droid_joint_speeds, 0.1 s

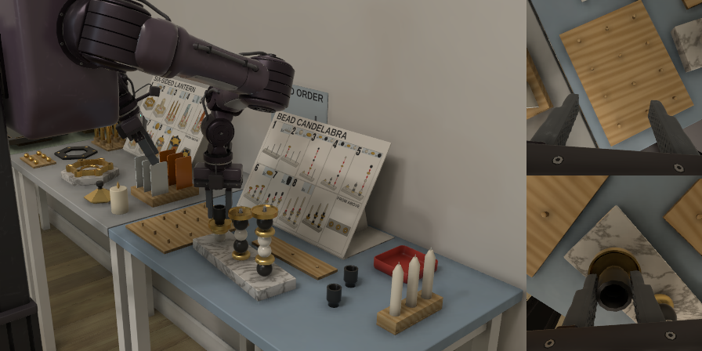R joints 69 10 -99 79 -73 -18 113, 428 8 103, 0 0 -100, 71 -70 0, 31. L joints 79 84 -110 130 -38 -23 90, 392 247 197, 38 -23 -90, -51 -86 0, 70. Torso joints 919. Base. Camera -393 -1138 709, 60 72 -34, 77 -64 0

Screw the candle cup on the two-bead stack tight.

[-0.17, 0.04, 0.27, 0.00, -0.16, -0.19, 1.19, 0.81, 0.00, 0.00, 0.00, 0.00, 0.00, 0.00, 0.00, 0.36, 0.000, 0.000, 0.000, 0.00]
